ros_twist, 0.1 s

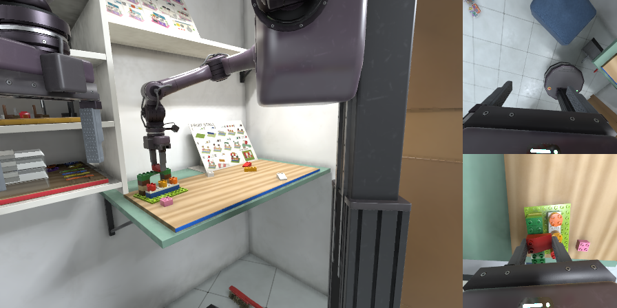R 542 -224 116, 1 1 -100, -89 46 0, 47. L 348 351 259, 0 0 -100, 0 -100 0, 110. Base. Camera 100 560 308, 19 -97 -17, -98 -19 -4

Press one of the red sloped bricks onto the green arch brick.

right_twist: {linear: {x: -0.003, y: 0.004, z: -0.039}, angular: {x: 0.00, y: 0.00, z: 0.00}}
right_gripper: {position: 0.037}
left_twist: {linear: {x: -0.006, y: 0.001, z: 0.002}, angular: {x: 0.00, y: 0.00, z: 0.00}}
left_gripper: {position: 0.110}
cmd_vel: {linear: {x: 0.000, y: 0.000}, angular: {z: 0.00}}
